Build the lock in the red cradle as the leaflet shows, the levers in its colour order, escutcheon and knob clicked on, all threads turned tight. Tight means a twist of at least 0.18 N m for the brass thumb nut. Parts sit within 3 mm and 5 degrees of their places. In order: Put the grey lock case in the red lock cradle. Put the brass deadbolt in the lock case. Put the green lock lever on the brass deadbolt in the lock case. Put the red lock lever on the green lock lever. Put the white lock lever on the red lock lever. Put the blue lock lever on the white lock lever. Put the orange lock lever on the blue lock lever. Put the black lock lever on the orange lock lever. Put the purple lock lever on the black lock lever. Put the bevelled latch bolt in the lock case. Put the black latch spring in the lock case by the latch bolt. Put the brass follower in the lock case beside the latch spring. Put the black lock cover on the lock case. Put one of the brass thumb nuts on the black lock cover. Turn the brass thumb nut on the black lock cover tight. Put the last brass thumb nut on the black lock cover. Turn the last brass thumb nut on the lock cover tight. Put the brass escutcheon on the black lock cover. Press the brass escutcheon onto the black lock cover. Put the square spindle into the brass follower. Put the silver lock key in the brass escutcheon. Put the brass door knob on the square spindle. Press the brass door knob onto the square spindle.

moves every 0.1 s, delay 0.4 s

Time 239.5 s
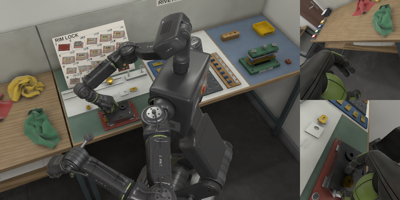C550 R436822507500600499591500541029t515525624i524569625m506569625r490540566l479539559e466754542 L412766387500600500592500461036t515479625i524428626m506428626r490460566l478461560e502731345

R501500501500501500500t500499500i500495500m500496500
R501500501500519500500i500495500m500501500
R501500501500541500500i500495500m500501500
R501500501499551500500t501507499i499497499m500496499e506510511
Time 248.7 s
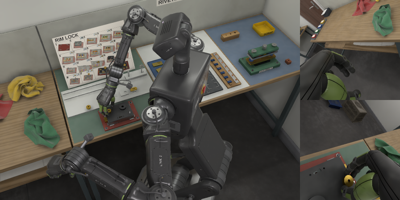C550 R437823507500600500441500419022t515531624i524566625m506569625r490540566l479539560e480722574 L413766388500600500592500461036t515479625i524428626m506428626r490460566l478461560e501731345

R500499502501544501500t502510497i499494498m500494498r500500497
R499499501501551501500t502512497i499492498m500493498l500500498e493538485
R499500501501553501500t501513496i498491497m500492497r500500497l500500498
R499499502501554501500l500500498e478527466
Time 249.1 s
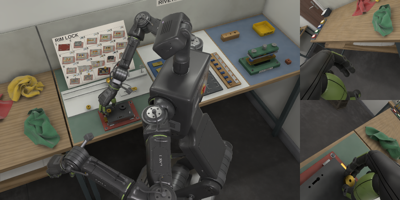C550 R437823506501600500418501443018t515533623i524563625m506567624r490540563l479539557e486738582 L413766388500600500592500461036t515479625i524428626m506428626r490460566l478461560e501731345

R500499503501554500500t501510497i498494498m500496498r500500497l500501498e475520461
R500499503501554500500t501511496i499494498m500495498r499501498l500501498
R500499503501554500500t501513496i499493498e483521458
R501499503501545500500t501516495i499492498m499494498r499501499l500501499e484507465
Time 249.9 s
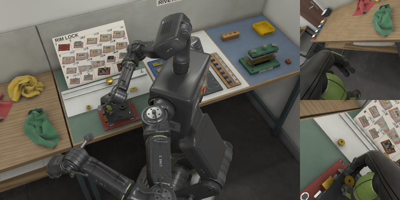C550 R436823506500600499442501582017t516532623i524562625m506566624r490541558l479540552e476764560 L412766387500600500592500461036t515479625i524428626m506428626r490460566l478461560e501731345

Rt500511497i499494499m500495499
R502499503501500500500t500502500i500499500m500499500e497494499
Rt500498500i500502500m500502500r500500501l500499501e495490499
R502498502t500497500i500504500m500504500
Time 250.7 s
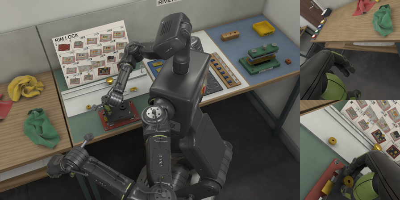C550 R436823506500600500454500589021t517529624i524564625m506566624r490542557l478541552e473762555 L413766388500600500592500461036t515479625i524428626m506428626r490460566l478461560e501731345

R503499501499446500500t500499500r500500502l501498503
R503499500499446500500r500500502e521474535
R502499500500446500500r500500502
R502498501500446500500r500500502l500500502e515468521
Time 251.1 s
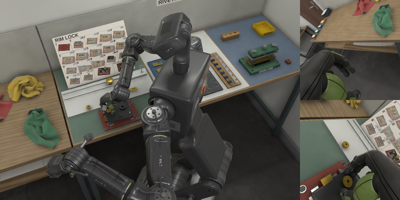C550 R437822507500600500412500547033t515523624i524570625m506571625r490541561l478540555e477753567 L412766388500600500592500461036t515479625i524428626m506428626r490460566l478461560e501731345

R502499501499448499500t500505500i499495500m500494500r500500503l500501502
R501498501499454500500r500500503l500501502e495454496
R501498500498460500500i500495500m500494500
R501498501499471500500t500504500i500499500m500500499e480454470
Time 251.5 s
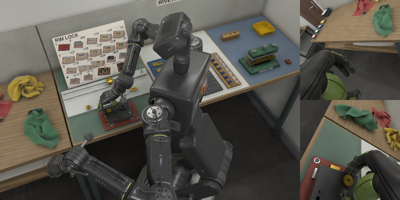C550 R437823507501600501402501478033t515523624i524570625m507571626r490540563l479538557e483745578 L413766388500600500592500461036t515479625i524428626m506428626r490460566l478461560e501731345

R500499502t500503500
Rt500503500
R502500501499500500500t500504500
R502500500499507500500
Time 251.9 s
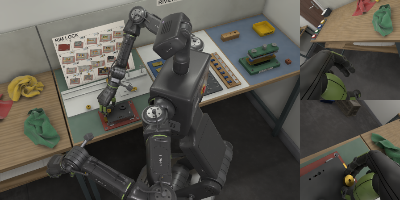C550 R437823507500600501439501421024t515528624i524566626m506567626r490540566l479539560e479721573 L412766387500600500592500461036t515479625i524428626m506428626r490460566l478461560e501731345

R502500499500521499500t500504500e516537525
R501500500501532500500t500504499i500496499m500498499e516543523
R500499500501540501500t501511496i499493498m500493498r500500497l500500498
R500498500500547501500t502517493i499489497m499489496l501500497e502542499
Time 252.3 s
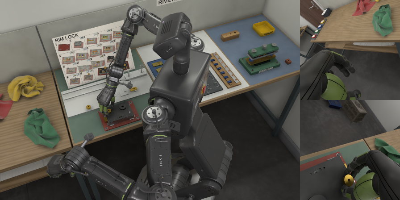C550 R437823507500600500440500420022t515531624i524567626m506568625r490540566l479539560e479720572 L413766388500600500592500461036t515479625i524428626m506428626r490460566l478461560e502731345

R499498501500552501500t502518493m499489496r500500497
R499498501501553501500t502515495i499491498m499490497r500500497l501501497e483533474
R499498501501554501500t502517494r500500497e478527466
R499498502501554501500t501511497i499495499m500494498l500500498
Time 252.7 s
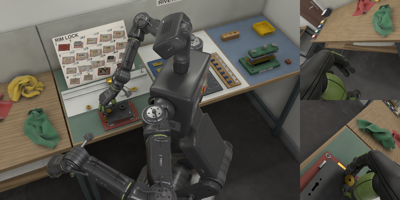C550 R437823507501600500408501461018t515534624i524565625m507568625r490540565l479539559e485738581 L413766388500600500592500461036t515479625i524428626m506428626r490460566l478461560e501731345

R499498502501554500500t501514495i498495498m500493497r500500497l500500498
R500499503501554500500t501517494i498494498l500500498e485524460
R501499503501541500500t501515495i499495498r500501497l500501498e488511469
R501498503501520500500t501514495m500495498l500501498
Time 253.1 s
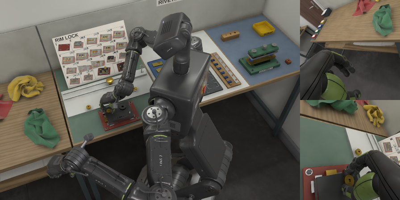C550 R437823506500600499408501539016t516533624i524563625m506566625r490540561l479540555e479753571 L412766387500600500592500461036t515479625i524428626m506428626r490460566l478461560e501731345

Rt501516494m500493497
Rt501518494i499494498r499501498l500501499
Rt501519493i499493498m499492497l500501499
Rt500510497i499497499m500496499r500501500
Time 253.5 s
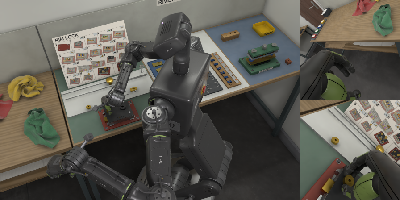C550 R436823506500600500453501588017t516533624i524563625m506566625r490541558l479540552e474763555 L412766387500600500592500461036t515479625i524428626m506428626r490460566l478461560e501730345

Rt500499500i499500500m500500501r501499501l500499501
Rt500498500i500502500m500502500l500499501
R501497503t500496500i500504500m500504500
R502497502500487500500t500494500i500506500m500506500r500499502l500500502
R502497501500466500500t499493500m500503500e504481522
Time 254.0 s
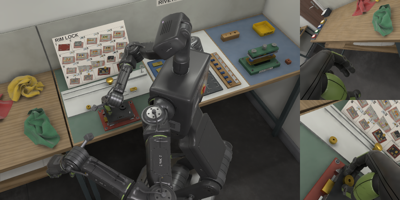C550 R436823506500600500454500589017t515532624i524563625m506566625r490542556l478542551e473763555 L412766388500600500592500461036t515479625i524428626m506428626r490460566l478461560e501731345

R502499500500451499500r499500505l501499505
R503499501500447499500t500497500i500502500r499500504l500499503e514472537
R503499501500447500500r500499503l500500503
R503499500499446500500t500501500r500500502l500500502e520471534
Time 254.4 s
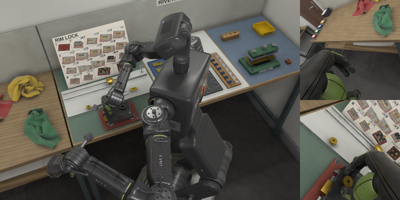C550 R436823506500600500447500585026t516527624i524567625m506570625r491541558l478541552e474762557 L412766388500600500592500461036t515479625i524428626m506428626r490460566l478461560e501731345

R503499500499446500500r500500502
R502499501499446500500r500500502e514465520
R502500501499450500500t500504500i500496500m500496500r500500502l501499502
R501499501499456500500t500504500
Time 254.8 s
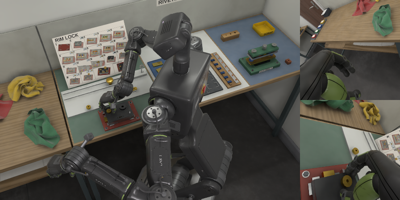C550 R437823507501600501401501515034t515522624i524571625m506571625r490540563l478540557e481747576 L413766388500600500592500461036t515479625i524428626m506428626r490460566l478461560e501731345

R501499501499461499500t500504500m500496500
R500498502499474500500t500504500i500496500m500501500
hold
R502500501500498500500t500503500i500501500
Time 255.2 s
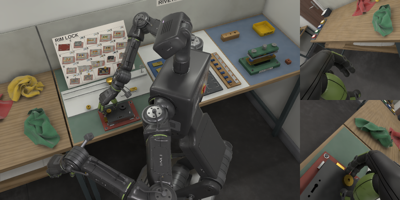C550 R437823507500600501415501448032t515524624i524570625m506570625r490540565l478539558e484735581 L413766388500600500592500461036t515479625i524428626m506428626r490460566l478461560e501730345

R502500501500500500500t500503500
R501500500500509500500t500503500e511525519
R501500499500523500500t500503500e522551533
R502499500500531500500t500501500m500499500
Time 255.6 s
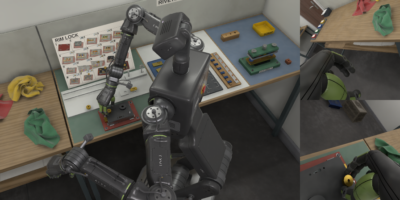C550 R437823507500600500441500419023t515529624i524566625m506569625r490540566l479539560e478719571 L412766387500600500592500461036t515479625i524428626m506428626r490460566l478461560e502730345

R500498501500538501500t500506498i500497499m500496499r500501499l500500499
R500499500500545501500t501514495i499492498m500492497r500500497l500500497e503542498
R500499499501548501500t502519493i499489498m499490497l501500497
R499499499501549501500m499490497r500500497
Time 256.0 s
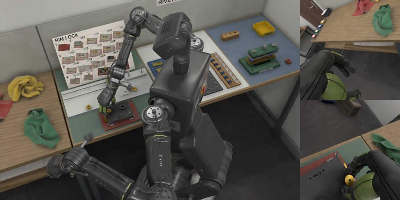C550 R437823507501600500425501434022t515531624i524568625m506570625r490540566l479539560e485735581 L412766388500600500592500461036t515479625i524428626m506428626r490460566l478461560e501731345

R499499500500549501500i499492498r500500497l501501497e481528470
R499499501500549500500t502518494e478520465
R499499502501549500500t502519493r500500497e478517461
R499499502501549500500r500500497l500500498
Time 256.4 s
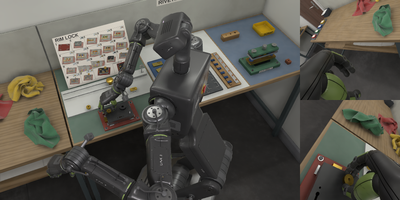C550 R437823506501600500401501486018t515534623i524565625m506568625r490540563l479539557e485749580 L413766388500600500592500461036t515479625i524428626m506428626r490460566l478461560e501731345

R499499502501549500500e484514462
R499499503501549499500r500501498l500500498e479495462
R499499503501535499500e483488474
R500499503501515500500
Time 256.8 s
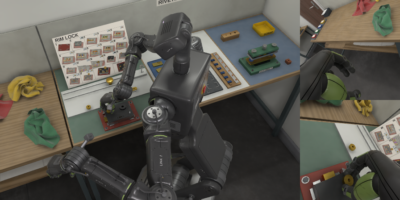C550 R437823506500600499423501564017t515533624i524564625m506566625r491540560l479540554e476762562 L413766387500600500592500461036t515479625i524428626m506428626r490460566l478461560e501731345

Rt503519493r499501499l500501499
hold
Rt503517494m500493497
Rt501508498i499497499m500497499
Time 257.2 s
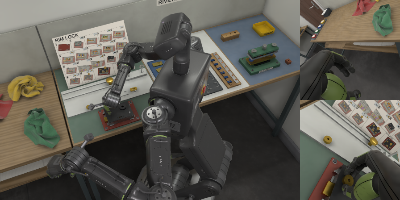C550 R436823506500600499470501595017t515533624i524564625m506566625r491540558l479540552e471761552 L412766387500600500592500461036t515479625i524428626m506428626r490460566l478461560e501731345

Rt499500500i500501500m500501500r501500501l500499501
Rt499498500i500503500m500503500
R501498502t500496500i500505500m500505500
Rt500493499i500506500m500505500r500499502l500500502
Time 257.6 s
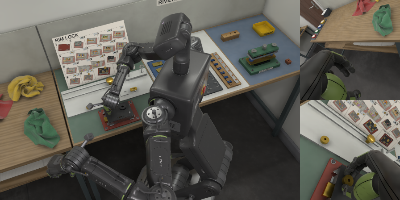C550 R436823506500600499473501596017t515533624i524564625m506566625r490541557l479541552e471761551 L413766388500600500592500461036t515479625i524428626m506428626r490460566l478461560e501731345

R501498500t500493500i500503501m500502501r499499504
R502498500i500502501l501499505
Rt500498500m501500500
Rr500500502l501499504
